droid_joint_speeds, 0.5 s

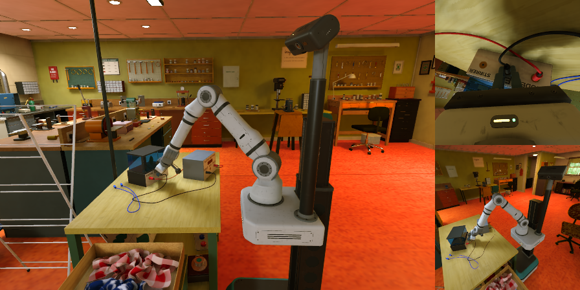R joints 19 37 111 -116 20 108, 639 -277 54, 49 -50 -72, 38 86 -34, 13. Torso joints 490. Base. Camera 224 998 569, 5 -96 -26, -100 -5 -1

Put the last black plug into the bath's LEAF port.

[0.00, 0.01, -0.01, 0.02, 0.00, -0.02, 0.74, 0.000, 0.000, 0.000, 0.000]
